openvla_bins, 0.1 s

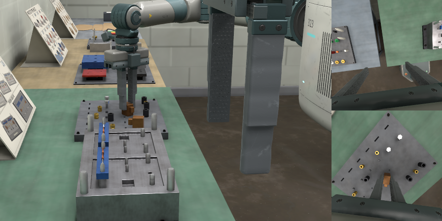R -114 -17 1427, -2 96 29, 76 -18 63, 21. L 67 21 472, -1 96 29, -12 -29 95, 128. Base. Camera 435, 1 -96 -29

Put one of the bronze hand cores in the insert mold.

128 126 127 128 129 128 1 128 128 128 128 128 128 255 128 128 128
